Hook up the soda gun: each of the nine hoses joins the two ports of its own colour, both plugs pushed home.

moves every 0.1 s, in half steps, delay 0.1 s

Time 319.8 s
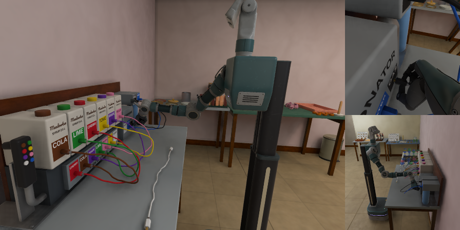C514 R433607582447585496515514598003t517535605i518559608m506545563r490543556l478541551e538566545

hold
hold
R490492495
R485492495
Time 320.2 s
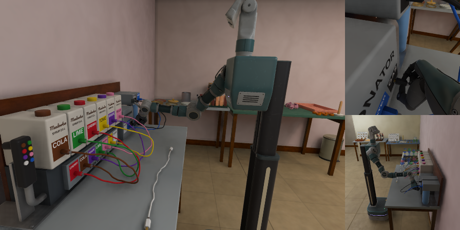C514 R433607582446584496515514598003t517535605i518559609m506545563r490543556l478541551e538566545

R481492496
R479492495
R479492495
R479492495
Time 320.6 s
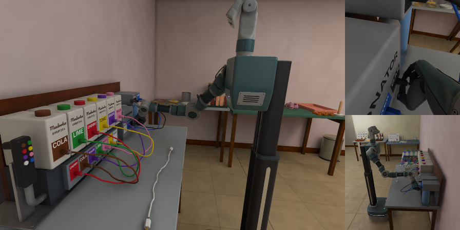C514 R432607582447585496515514598002t515535605i518559609m506545563r490543556l478541551e535565544

R479492495
R481494495
hold
hold
R495494498t505516492i504481488m500499501r500500501l500500501
